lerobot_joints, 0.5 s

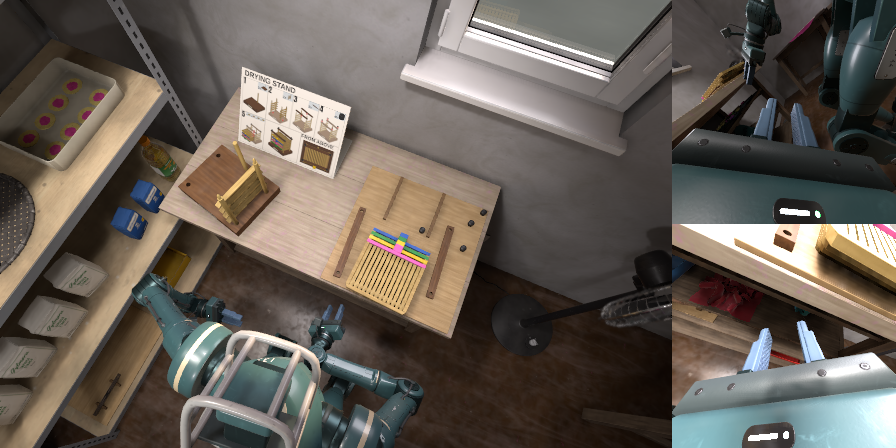R joints 34 21 -96 117 152 93 -125, 361 -2 464, 86 10 -50, 37 -79 48, 37. L joints 32 64 -122 70 23 89 127, 167 298 393, 17 -99 4, -58 -13 -81, 23. Torso joints 346. Base. Camera 179 -98 1850, 31 16 -93, 47 -88 0
{"right_j1.pos": 34.4, "right_j2.pos": 21.0, "right_j3.pos": -96.4, "right_j4.pos": 117.2, "right_j5.pos": 152.1, "right_j6.pos": 92.6, "right_j7.pos": -124.6, "right_grip.pos": 34, "left_j1.pos": 31.5, "left_j2.pos": 63.7, "left_j3.pos": -122.2, "left_j4.pos": 70.5, "left_j5.pos": 23.4, "left_j6.pos": 89.0, "left_j7.pos": 127.0, "left_grip.pos": 21, "t1.pos": 345.7, "forward.pos": 0.0, "left.pos": 0.0, "turn_left.pos": 0.0}

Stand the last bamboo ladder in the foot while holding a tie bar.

{"right_j1.pos": 20.4, "right_j2.pos": 5.1, "right_j3.pos": -69.8, "right_j4.pos": 123.0, "right_j5.pos": 150.9, "right_j6.pos": 99.4, "right_j7.pos": -138.7, "right_grip.pos": 34, "left_j1.pos": 31.6, "left_j2.pos": 63.8, "left_j3.pos": -122.2, "left_j4.pos": 70.5, "left_j5.pos": 23.4, "left_j6.pos": 89.0, "left_j7.pos": 127.0, "left_grip.pos": 20, "t1.pos": 345.4, "forward.pos": 0.0, "left.pos": 0.0, "turn_left.pos": 0.0}
